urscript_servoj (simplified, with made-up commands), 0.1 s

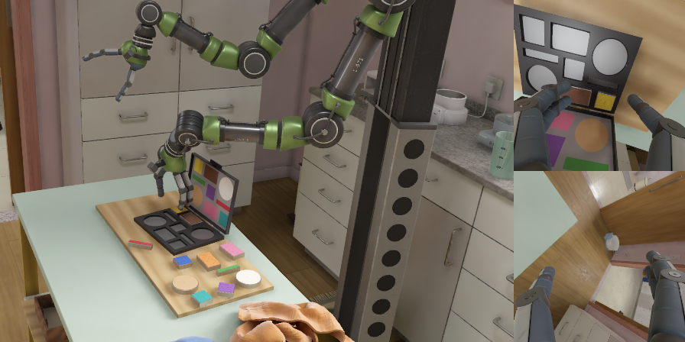R joints 0 31 87 9 -106 13, 756 -208 341, 77 -1 -64, 62 -23 75, 126, tips 0 -75 146, 12 74 147, -12 74 147. L joints -11 12 78 28 -63 130, 564 85 84, -3 4 -100, 59 -81 -5, 81, tips 0 50 145, 12 -48 147, -12 -48 147. Torso joints 802. Camera 681 1605 871, -21 -89 -41, -98 19 9
right: servoj([0.0028, 0.5353, 1.5267, 0.1504, -1.8584, 0.2244])
right: rq_move(0)
right: set_thumb([0.000, -0.075, 0.146])
right: set_index([0.012, 0.074, 0.147])
right: set_middle([-0.012, 0.074, 0.147])
left: servoj([-0.1920, 0.2017, 1.3585, 0.4808, -1.1016, 2.2705])
left: rq_move(90)
left: set_thumb([0.000, 0.050, 0.145])
left: set_index([0.012, -0.048, 0.147])
left: set_middle([-0.012, -0.048, 0.147])
set_torso([0.802])

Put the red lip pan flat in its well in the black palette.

left: servoj([-0.0712, 0.2445, 1.3182, 0.4420, -1.0331, 2.3851])
left: rq_move(83)
left: set_thumb([0.000, 0.052, 0.145])
left: set_index([0.012, -0.051, 0.147])
left: set_middle([-0.012, -0.051, 0.147])
